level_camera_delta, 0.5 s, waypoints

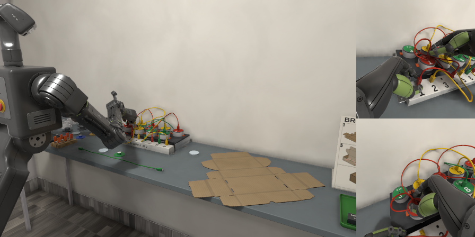R -306 421 1536, -30 68 67, 92 0 40, 9, tips 15 30 124, 15 64 125, 6 43 74, -10 40 66, -21 39 59. L -397 484 1515, 69 63 -34, -52 11 -85, 9, tips 15 -29 125, 15 -64 126, 6 -44 74, -10 -40 66, -21 -39 59. Base. Camera 1339, 0 26 97, 100 0 0

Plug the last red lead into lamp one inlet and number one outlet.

R500501504501500499491t500506500i501491500m500500500r500500500l500499500 L500500500500500501501t500500500i500500500m500500500r500500500l500500500 B500501500
